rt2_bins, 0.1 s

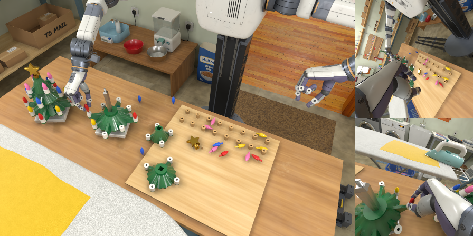R 652 -352 107, 6 34 -94, 98 -19 0, 2, tips 15 35 124, 16 60 125, 7 45 63, -10 43 56, -21 42 51. L 459 380 303, 32 -13 -94, 35 94 -1, 11, tips 15 -29 125, 15 -65 126, 6 -43 74, -10 -40 66, -22 -39 60. Base. Camera 1127 301 843, -59 -31 -74, -46 89 0

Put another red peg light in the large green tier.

0 128 128 126 129 126 128 255 128 128 129 128 128 128 128 128 128 128 128 128 128 129 127 128 128 128 128 128 128 227 128 128 128 128 128 128 128 128 128 128 128 128 128 128 128 128 128 128
